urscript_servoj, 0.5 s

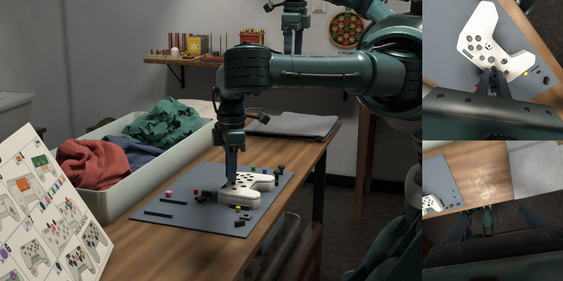R joints 122 60 -97 114 -67 103 -125, 378 -261 1130, 0 0 -100, 0 -100 0, 110. L joints 97 42 -112 111 89 -71 -81, 416 163 896, 1 0 -100, -50 86 -1, 16. Torso joints 399. Base. Camera -34 1413 1381, 36 -89 -29, -93 -37 -1
servoj([2.1302, 1.0517, -1.6886, 1.9811, -1.1651, 1.7959, -2.1819]) # right
rq_move(0) # right
servoj([1.7012, 0.7282, -1.9630, 1.9403, 1.5483, -1.2470, -1.4165]) # left
rq_move(218) # left
set_torso([0.399])
set_base([0.000, 0.000, 0.0000])

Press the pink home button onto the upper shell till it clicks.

servoj([2.1328, 1.0506, -1.6869, 1.9785, -1.1625, 1.7990, -2.1823]) # right
servoj([1.6670, 0.6671, -1.9466, 1.6016, 1.6392, -1.2482, -1.8501]) # left
rq_move(205) # left
set_torso([0.398])
set_base([0.000, 0.000, -0.0003])
